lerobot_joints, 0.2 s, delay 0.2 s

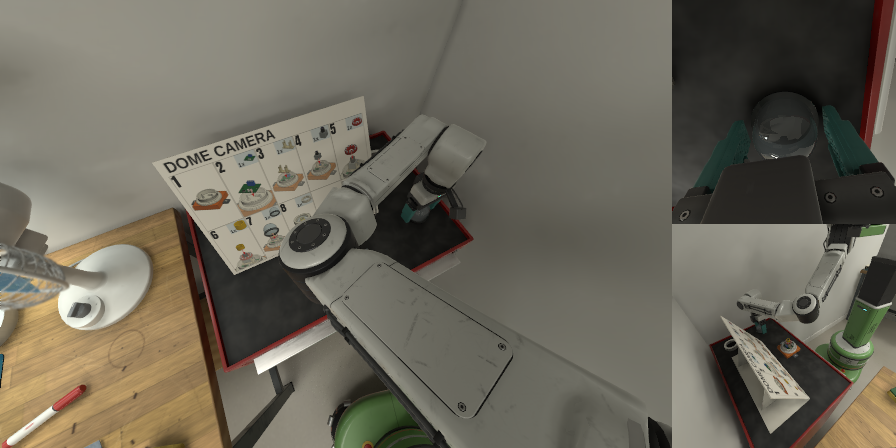R joints -41 60 95 93 -59 -87 -72, 763 -102 23, 0 0 -100, 31 -95 0, 76. Torso joints 530. Base. Head -11 64. Camera 503 183 570, 43 -8 -90, -19 -98 0
{"j1.pos": -41.2, "j2.pos": 59.6, "j3.pos": 94.6, "j4.pos": 92.8, "j5.pos": -59.4, "j6.pos": -87.4, "j7.pos": -71.8, "grip.pos": 81, "t1.pos": 530.5, "forward.pos": 0.0, "left.pos": 0.0, "turn_left.pos": 0.0, "pan.pos": -11.0, "tilt.pos": 64.1}

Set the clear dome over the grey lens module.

{"j1.pos": -41.2, "j2.pos": 59.6, "j3.pos": 94.5, "j4.pos": 92.9, "j5.pos": -59.5, "j6.pos": -87.5, "j7.pos": -71.8, "grip.pos": 73, "t1.pos": 530.5, "forward.pos": 0.0, "left.pos": 0.0, "turn_left.pos": 0.0, "pan.pos": -11.1, "tilt.pos": 64.0}
